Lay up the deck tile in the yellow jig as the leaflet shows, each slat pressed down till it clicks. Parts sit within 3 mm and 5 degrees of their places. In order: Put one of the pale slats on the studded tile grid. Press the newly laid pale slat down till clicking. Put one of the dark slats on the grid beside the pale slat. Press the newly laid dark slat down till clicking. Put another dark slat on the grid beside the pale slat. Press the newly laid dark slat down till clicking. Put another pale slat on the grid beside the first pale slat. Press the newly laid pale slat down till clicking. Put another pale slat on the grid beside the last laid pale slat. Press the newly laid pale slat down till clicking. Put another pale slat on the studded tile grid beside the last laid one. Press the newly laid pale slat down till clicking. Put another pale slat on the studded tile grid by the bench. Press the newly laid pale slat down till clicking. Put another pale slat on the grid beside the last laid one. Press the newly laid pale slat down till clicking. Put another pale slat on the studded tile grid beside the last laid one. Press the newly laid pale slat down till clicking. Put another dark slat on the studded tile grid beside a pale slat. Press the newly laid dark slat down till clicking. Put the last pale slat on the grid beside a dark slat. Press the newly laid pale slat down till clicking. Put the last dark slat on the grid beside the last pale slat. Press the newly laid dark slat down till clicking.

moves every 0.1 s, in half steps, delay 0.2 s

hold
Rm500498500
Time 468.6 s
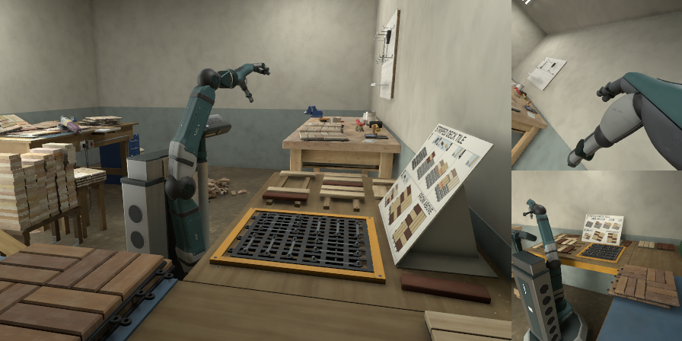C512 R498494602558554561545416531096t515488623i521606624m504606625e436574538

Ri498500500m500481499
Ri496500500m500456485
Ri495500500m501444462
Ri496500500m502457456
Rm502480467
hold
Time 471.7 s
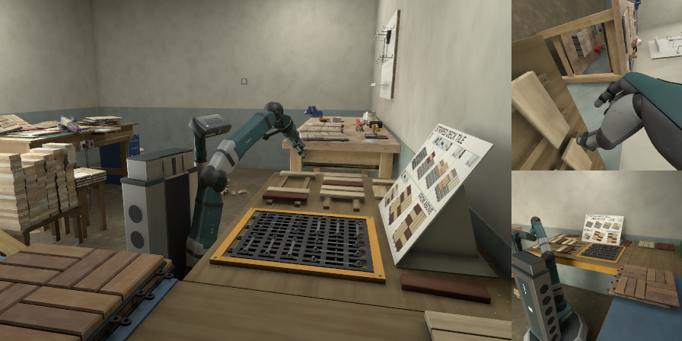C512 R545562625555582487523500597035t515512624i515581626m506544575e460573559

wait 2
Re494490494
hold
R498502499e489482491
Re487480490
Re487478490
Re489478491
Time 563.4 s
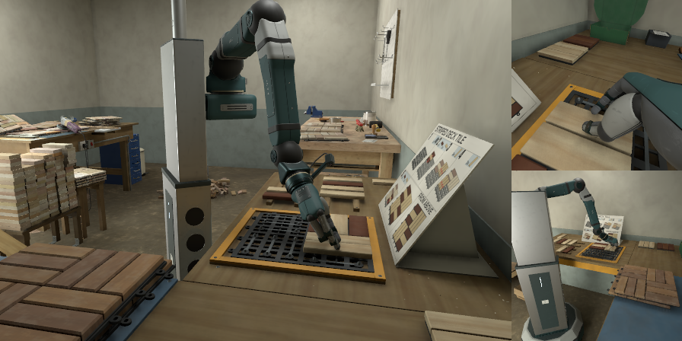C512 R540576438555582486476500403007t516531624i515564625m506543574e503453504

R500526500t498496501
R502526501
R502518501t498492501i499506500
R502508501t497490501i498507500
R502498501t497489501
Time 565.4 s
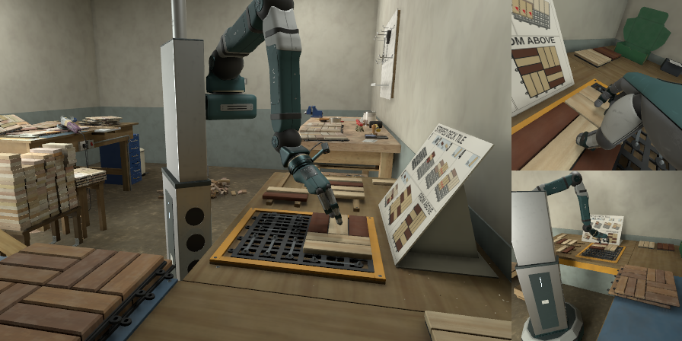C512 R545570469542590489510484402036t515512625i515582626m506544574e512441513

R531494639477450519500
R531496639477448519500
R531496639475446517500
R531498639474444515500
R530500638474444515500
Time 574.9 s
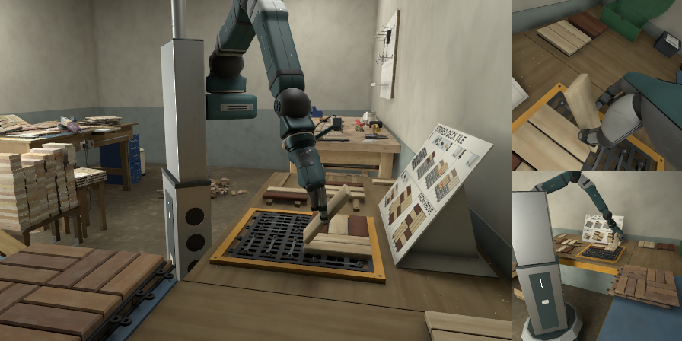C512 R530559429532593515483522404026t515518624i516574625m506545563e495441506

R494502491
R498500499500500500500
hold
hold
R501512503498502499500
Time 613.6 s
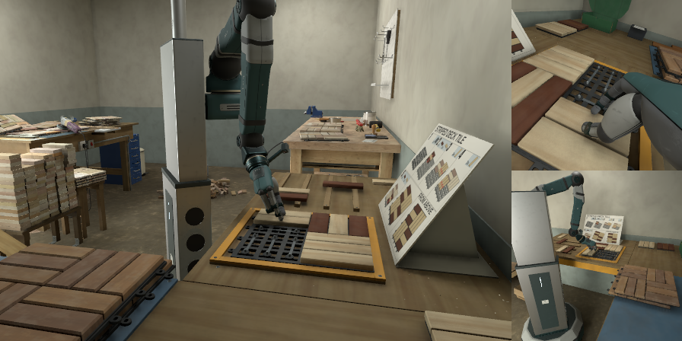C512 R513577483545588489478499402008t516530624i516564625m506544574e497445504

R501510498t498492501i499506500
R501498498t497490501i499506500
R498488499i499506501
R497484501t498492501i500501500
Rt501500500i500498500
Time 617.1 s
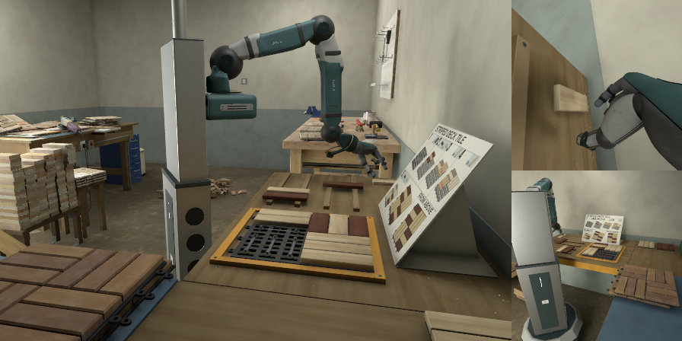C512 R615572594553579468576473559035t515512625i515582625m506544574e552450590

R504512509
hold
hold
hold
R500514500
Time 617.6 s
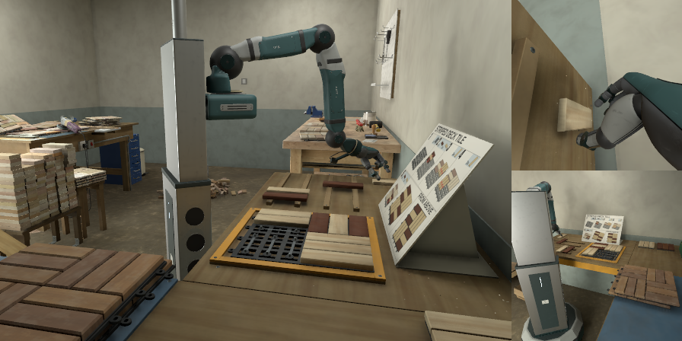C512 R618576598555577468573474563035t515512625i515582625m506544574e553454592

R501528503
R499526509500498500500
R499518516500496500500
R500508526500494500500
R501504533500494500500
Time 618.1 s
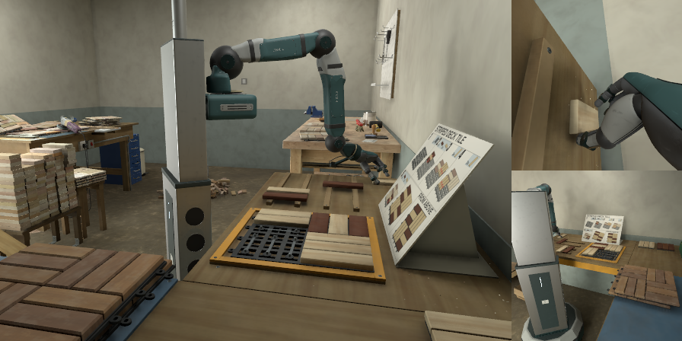C512 R618581600556577469572474564035t515512625i515582625m506544574e554459593

R501502536500494500500t501500499
R504500535500494500500t502500499
R505498529500494500500t503500499
R505492522
R507482507498498503500t502501500
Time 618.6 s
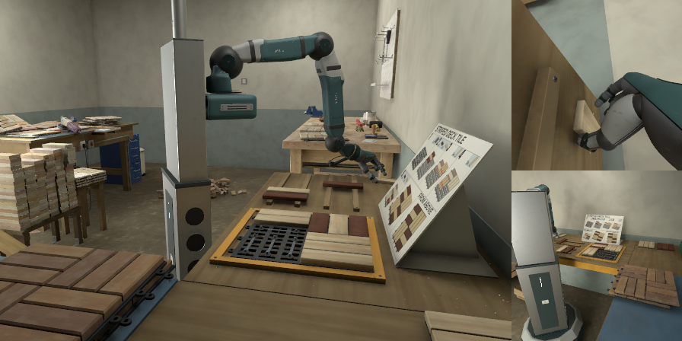C512 R619581609557577472569474568036t514512624i515582625m506544574e553460597

R512478491491498506500t500501501
R529486476484498514500
R543496465477496521500
R542500467477494521500t499500500
R530500474483496516500
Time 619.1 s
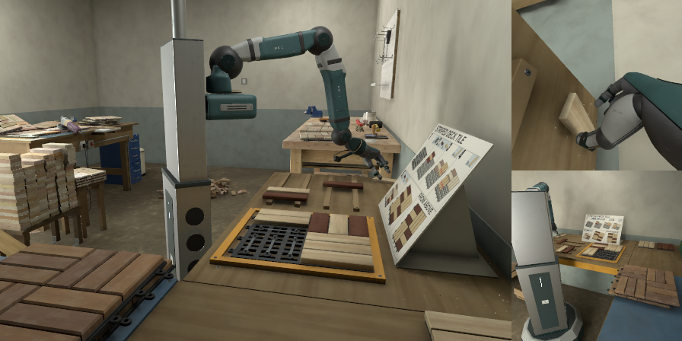C512 R625578605550579464568489572035t516512625i515582625m506544574e552454595

R516500486492498509500
R506500494
hold
hold
R498504503496496495500
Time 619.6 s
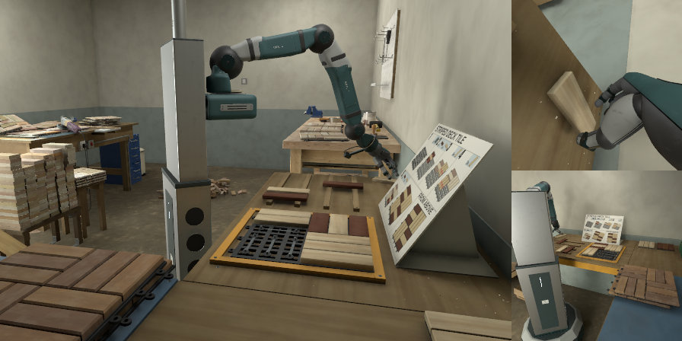C512 R629578601545580459567500574035t515512624i515582625m506544574e553454593

R496510507492492490500
R496514510492490490500
R497514508492492490500
R498518503495494492500
R499520502
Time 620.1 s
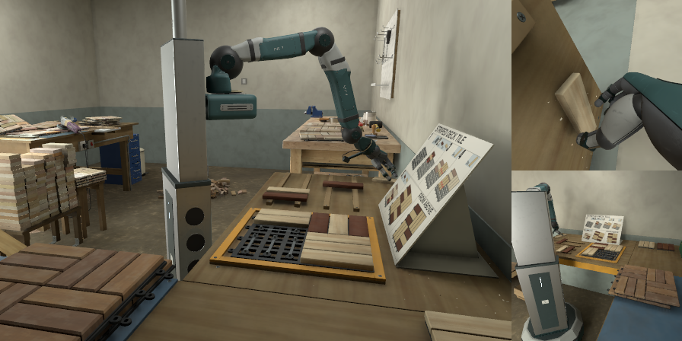C512 R629581602553574458562500578035t515512624i515582625m506544574e553457594

R501512503
hold
hold
Rt500505500i500495500
hold
Ri500495500
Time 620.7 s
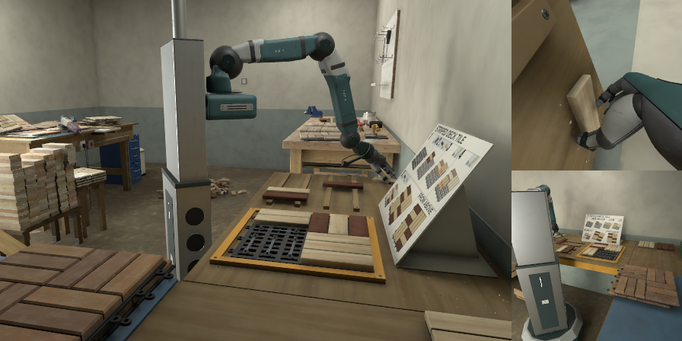C512 R629583603554573458561500579035t515512624i515582625m506544574e554460595

Rt500504500i500495500
Rt500504500i500495500
Rt500499500i500499500
Rt500504499i500495499m500500499
Rt501510498i501491498m500500497
Rt501514498i502487498
Rm500500497
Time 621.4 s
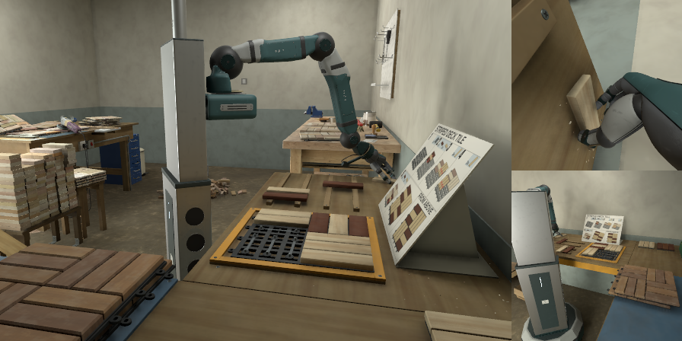C512 R629583603554573458561500579027t515517624i515575625m506544574e554460595

Rt500514498i501487498m500500497
Rt501513498m500500497
Rm500500497
R500496500m500500497
R500476500
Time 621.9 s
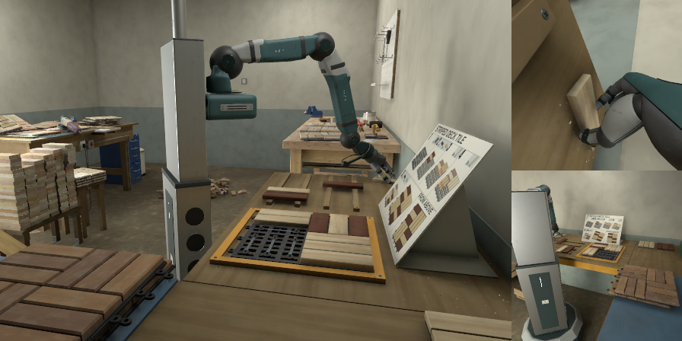C512 R629583603554573458561500579025t515518624i515574625m506544568e554460595

R496456495502502501500m500500497
R480450478505508503500
R464456459510514506500
R444462435515524509500t500513498m500501498
R429466414520532513500
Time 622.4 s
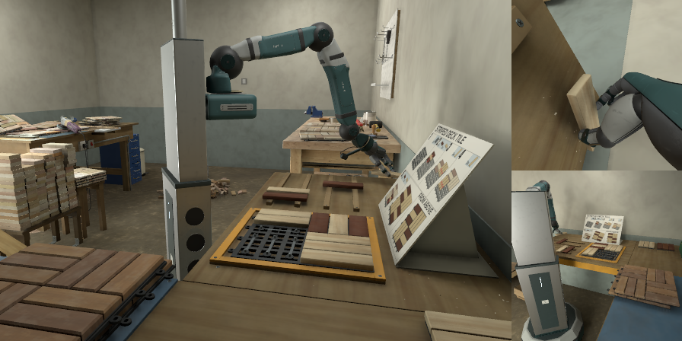C512 R625573599550576458566498575026t515518624i515574625m506544565e551449592

R420470406523538512500
R417472402523540512500
R415476398523542512500
R414478395524546510500
R415480394524548508500
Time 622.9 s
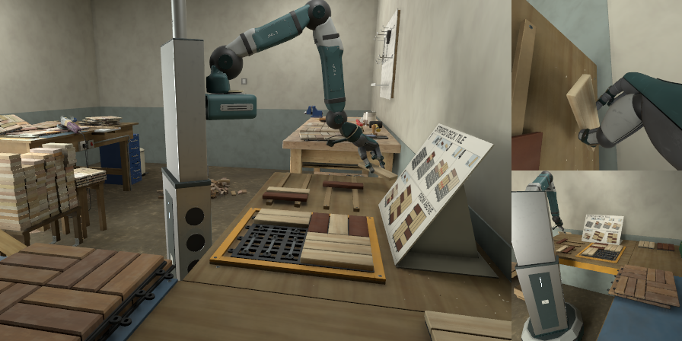C512 R602566575528588463588492547026t515518624i515574625m506545563e545433579

R414482395524550508500
R413486394524552508500
R412486391523556505500
R412488391523558505500
R413490394521558504500
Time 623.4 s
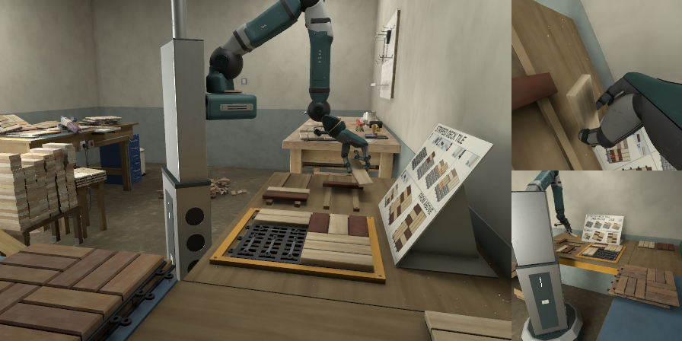C512 R578561549508597476600492499026t515518624i515574625m506545563e537424561

R413492397521558501500
R414492400521560501500
R416492401520560498500
R415492402518560497500
R415494402518560497500
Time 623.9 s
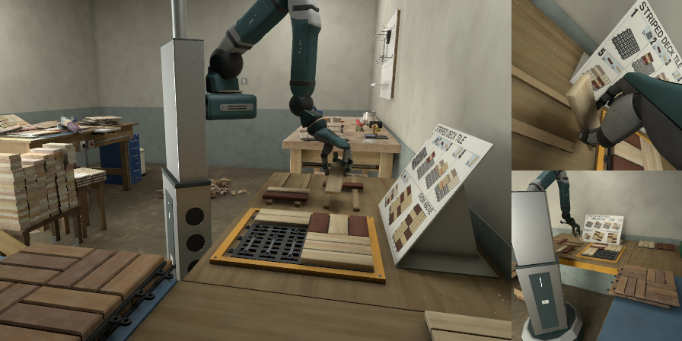C512 R555559525500600496584497446026t515518624i515574625m506545563e523419543

R413496404517558496500
R413496404517560496500
R412498403516560493500
R409500404516560493500
R406500404516560493500
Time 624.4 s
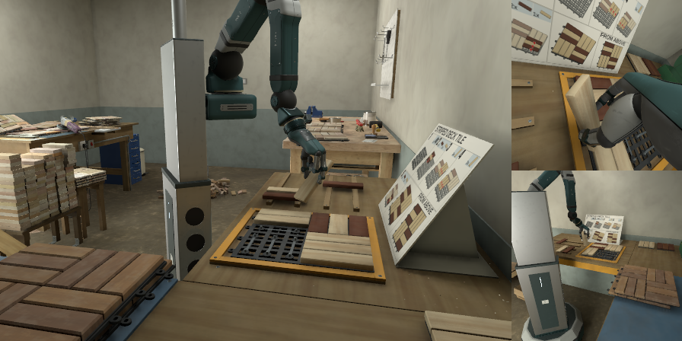C512 R533557502508599511543507410026t515518624i515574625m506545563e507416529

R406502404514558492500
R405504403512558491500
R411506412511554490500
R421508423510546492500
R440512442506532494500
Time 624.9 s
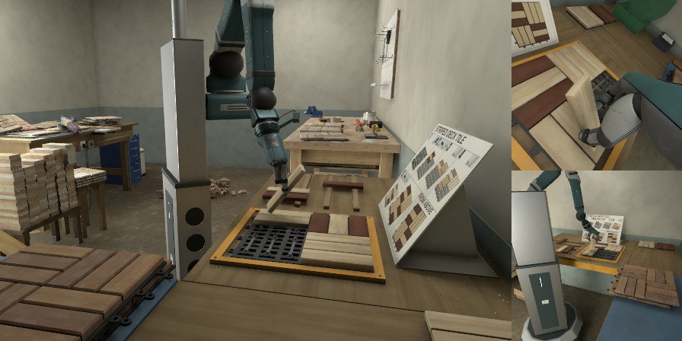C512 R510558478524596516492519402026t515518624i515574625m506545563e490418520

R456512461504522498500
R475508480501512498500
R488502493500504500500
hold
hold
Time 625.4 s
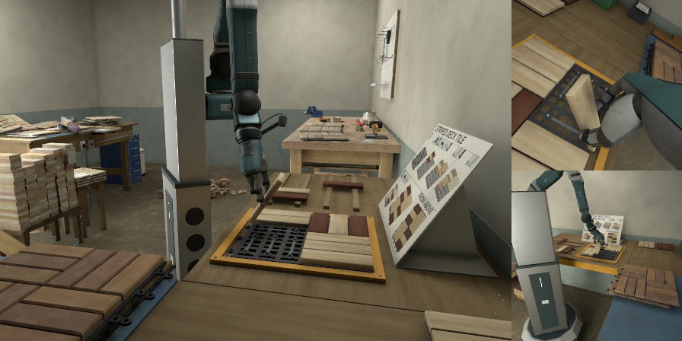C512 R501560469531594515475523406026t515518624i515574625m506545563e484421515

R501514498
R504528498500498500500
R513530498
R520526498499500497500
R526528500498502496500
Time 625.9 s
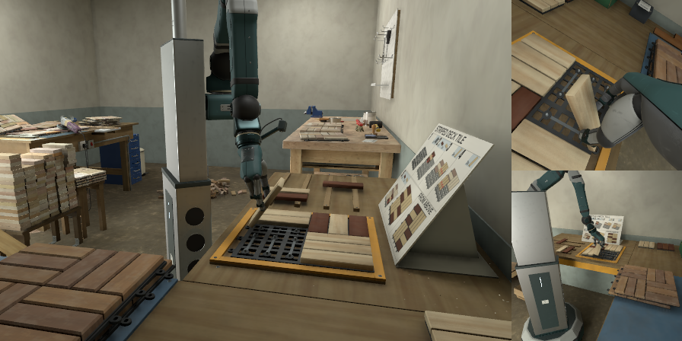C512 R502565469530594515476523406026t515518624i515574625m506545563e485425513

R528532501499502494500
R524536503
R517536506499500497500
R510530506
R506524506
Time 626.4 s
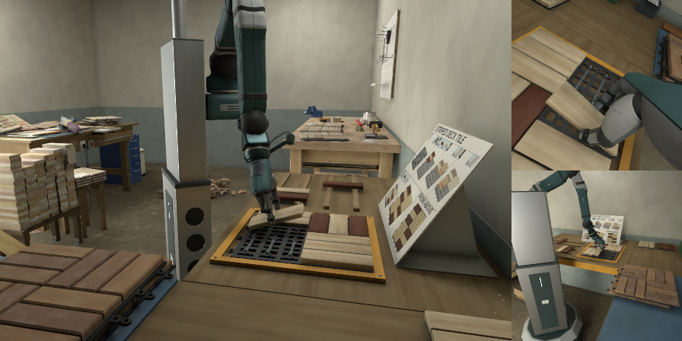C512 R509574469534593514475523406026t515518624i515574625m506545563e490433508

R502514504
hold
hold
R502500501497502498500
R504502500495502497500
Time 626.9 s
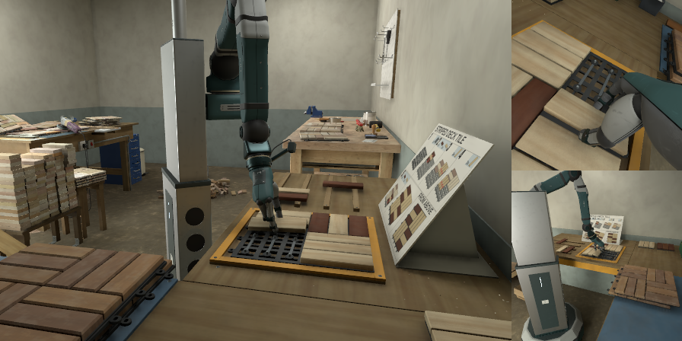C512 R509577470534593514476523406026t515518624i515574625m506545563e491436507

R506504501
R503506502
hold
R500502500
hold
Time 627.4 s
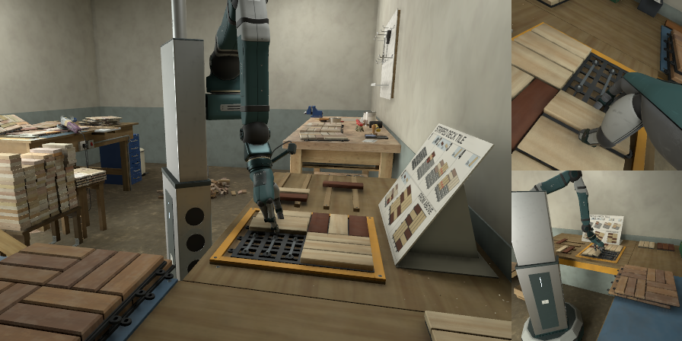C512 R510578470535593512475521406026t515518624i515574625m506545563e492437506

hold
Rt500510499i501490499
R502500501t500503500i500497500
Rt500499500i500501500
Rt500497500i500504500
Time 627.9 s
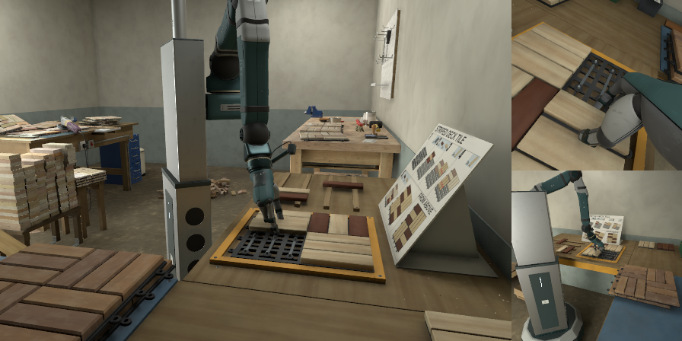C512 R510578470535593512475521405027t514517625i515574625m506545563e492437506

Ri500504500
hold
hold
hold
Rt500497500i500503500m500500502
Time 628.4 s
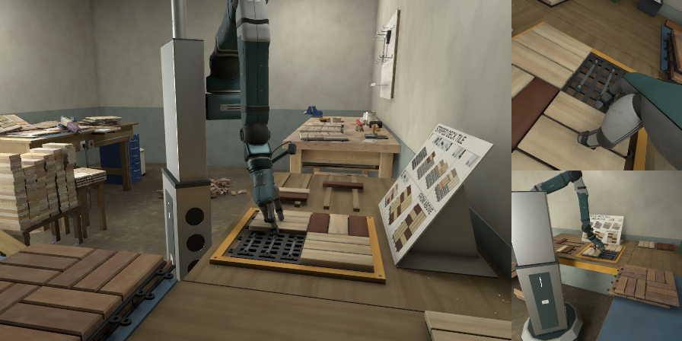C512 R510578470535593512475521406032t514514625i515578625m506545563e492437506

Rt501498500i501504500m500499505
Ri501504500m500500506
Ri501504500m500500506
R500498500m500500506
R500486500m500499505
R500474500497500498500i499500500
R498478503490500496500i499498500
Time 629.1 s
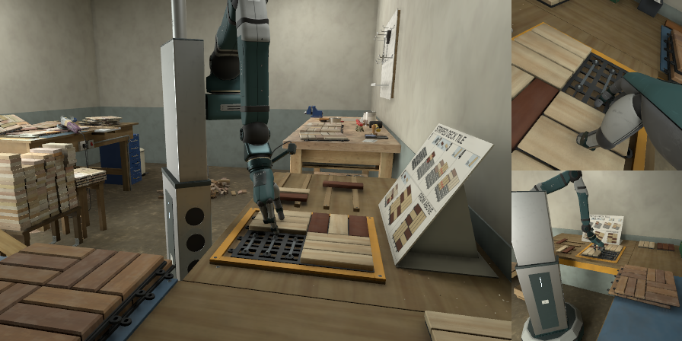C512 R510578470535593512475521406036t515512625i516583625m506544572e491436507

R497490505483502494500t500506500i499494500
R499500506476502492500t500512500i500488500
R499504506475502491500i500488500
R499504506479502492500t500511500i500488500
R499502506484502495500t500501500i500497500
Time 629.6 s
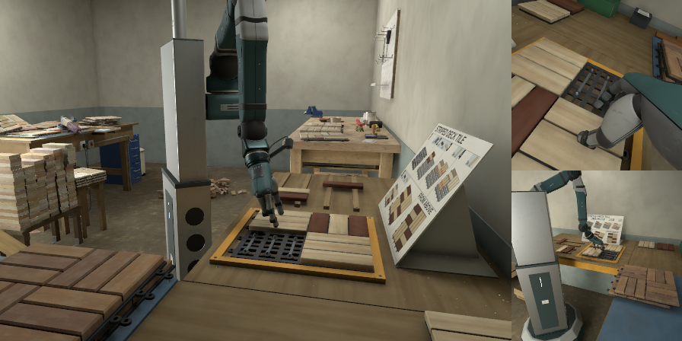C512 R510574470540592498475508404024t515519625i515575626m506543574e491438506

R500502504492500497500t500505499i501493499m500500499
Rt500500499i500498500m500500501
R502500501t501506499i501493499m500500499
Rt500503500i500499500m500500501
Rt500503500i500497499m500501500
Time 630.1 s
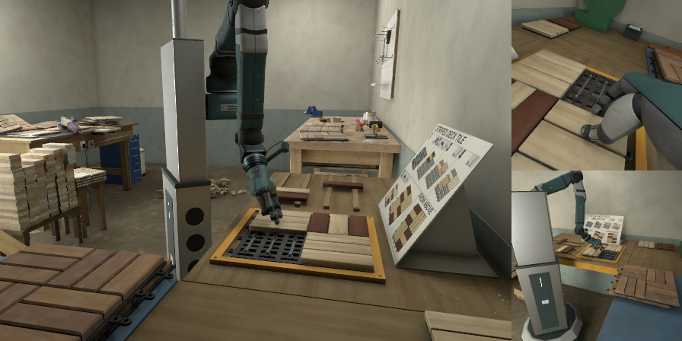C512 R510574471542590489475500403013t515527624i515565625m507543574e492440505

R500502500t500499500i499500500m500500501
R500504500t500503499i500495499m500500499
R500506500t500501500i500501500m499500500
R500506500t500506499i501496499m500500498
R500506500t500499501i500503501m500500501
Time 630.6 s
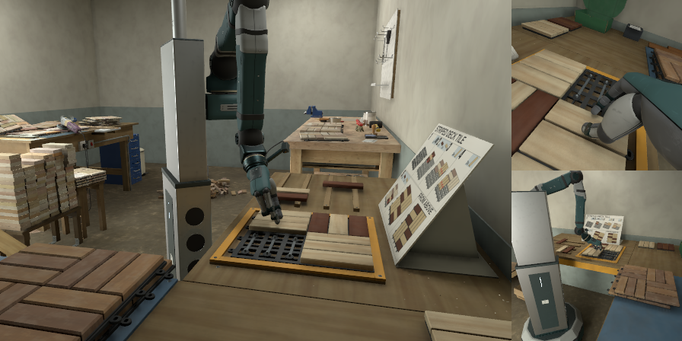C512 R510575471542590489475500403007t516530623i516561625m507543574e492441505

R500506500t500501500i500498500m501500500
R500506500t499497501i499504501m500500501
R500506500
R500512500t499497501
R500518500
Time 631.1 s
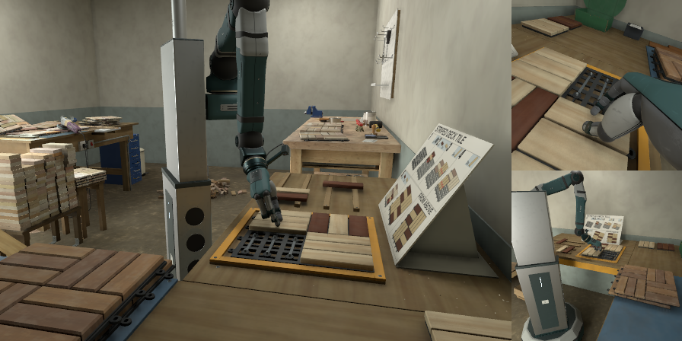C512 R510576471543590489475500403006t516532624i516562625m507543574e492442504

R500522500500500500500t499496501
R500524500i499503501
R500526500t498495501
Rt498491501i499507501
R501516498t498489501i499509501
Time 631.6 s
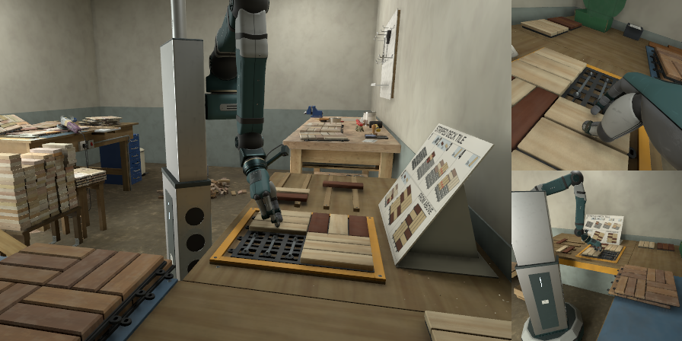C512 R510577471543589488474500403006t516532624i516563625m506544574e492443504

R500506500t498488502i499510501
R500494500t497487502i498511501
R499484502i498510501
R498484499t499497500i500502500
Rt501504500i501496500
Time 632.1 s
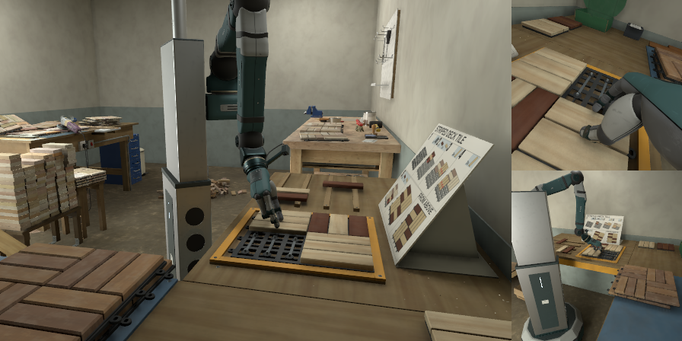C512 R510575471543590489475500403023t514520625i514573626m506544574e492441505

Rt501506499
hold
R499498502t501497500i500504500
R499490502t501488500i500512500
R500480500t500488500
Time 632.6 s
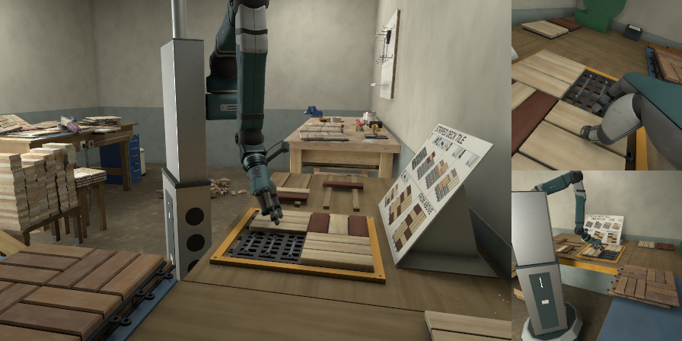C512 R510574471543590489474500403017t515524624i515570626m506544574e492440505

R501476498
R500478500
R500486500
hold
hold
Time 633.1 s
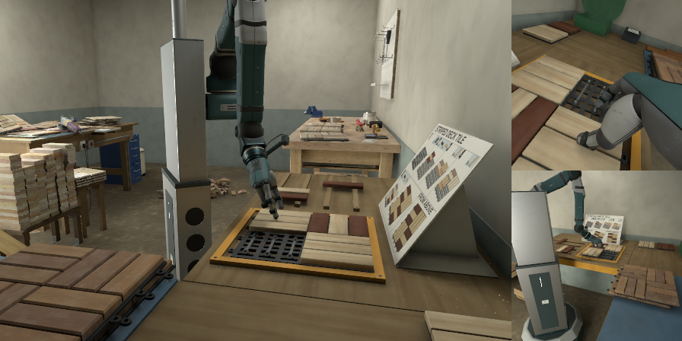C512 R510569471543590489474500403035t515512624i515581626m506544574e491435507

hold
R502492501e500494500
R500480500e500480500
R500466500e500466500
R500454500e499456502
R500446500e499446506
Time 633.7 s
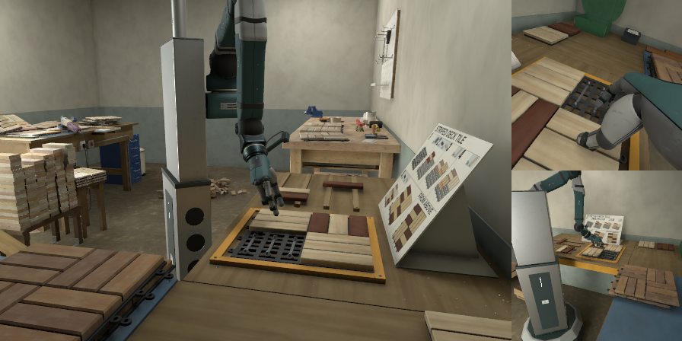C512 R510566471543590489474500403035t515512624i515581626m506544574e491431508

R500452500e498452503
R500460500e500460500
R500462500e501464498
R500462500e501462498
R500458500e500460500
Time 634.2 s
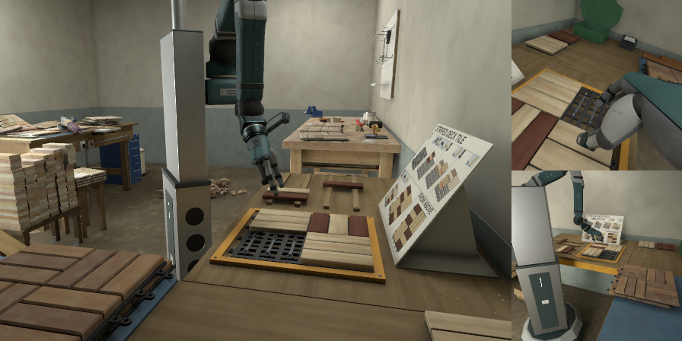C512 R510553471543590489474500403035t515512624i515581626m506544574e491418508

R500458500e500460500
R500462500e501462498
R500470500e501472494
R500484500e501484494
hold
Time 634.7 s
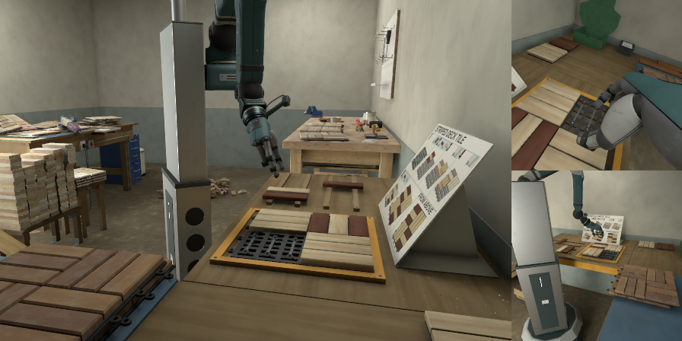C512 R510542471543590489474500403035t515512624i515581626m506544574e491408508

hold
hold
hold
hold
B498500501
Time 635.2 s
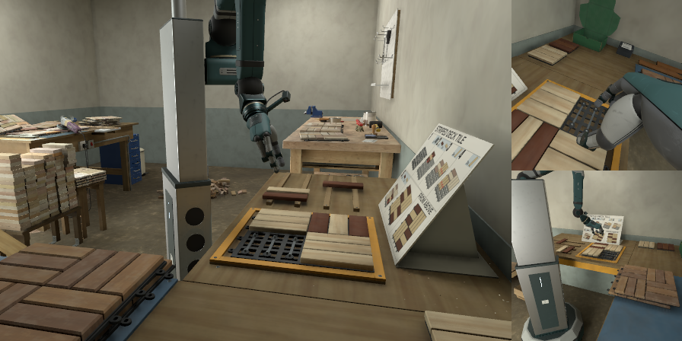C512 R510541471543590489474500403035t515512624i515581626m506544574e491407507

B491500503
B481500506
B472499514
B463499521
B456498523
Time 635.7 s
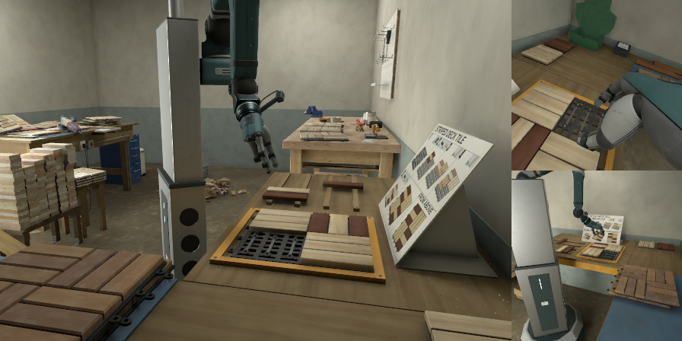C512 R502541468542590489474500403035t515512624i515581626m506544574e484407504

R500500500 B449498524
R500500500 B443497524
B437497524
B434496523
B432496522
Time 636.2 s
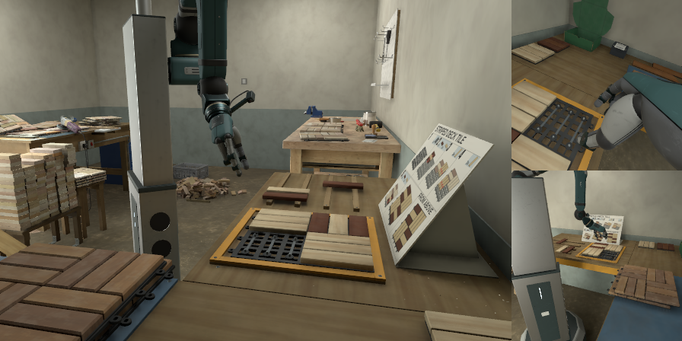C512 R483541460543590491480500402035t515512624i515581626m506544574e462407495

B432496519
R500500500 B432497517
B433497515
B436497515
B441497513
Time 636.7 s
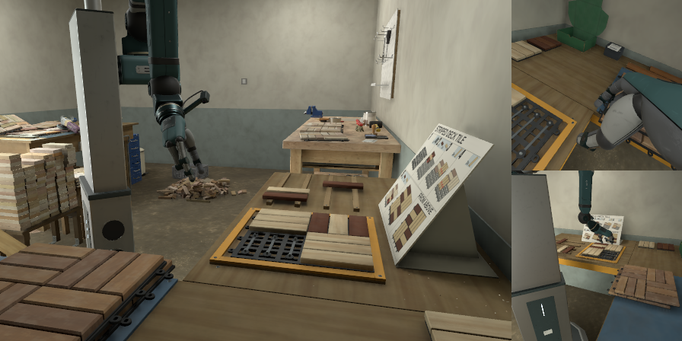C512 R458541447544590495488500401035t515512624i515581626m506544574e434407480

B446498510
B453498508
B461498507
B469498505
B477499502
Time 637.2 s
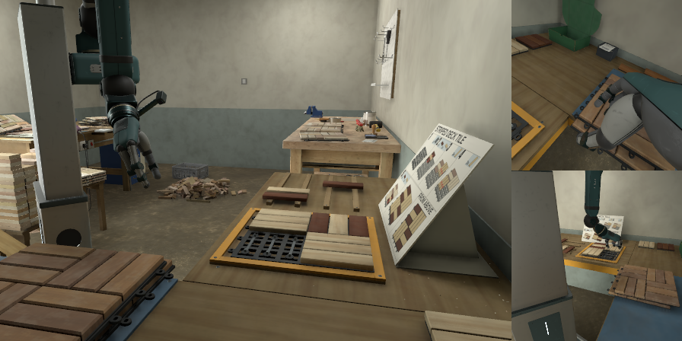C512 R439541435544590497494500400035t515512624i515581626m506544574e414407468

B486499499
hold
B500499495
B501499490
B501499482
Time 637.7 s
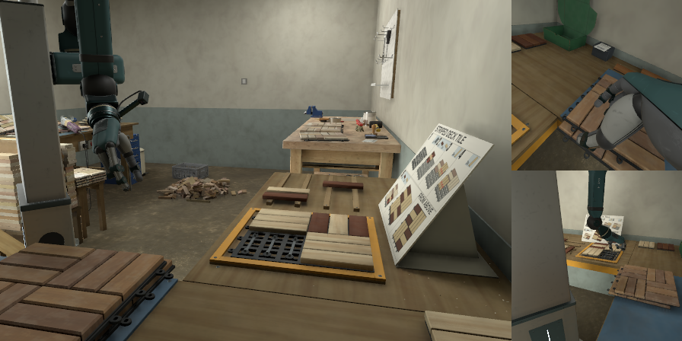C512 R433541432544590497493500400035t515512624i515581626m506544574e408407464

B500499474
R498500499 B500499467
B500499459
B500499452
R498500499 B500499446
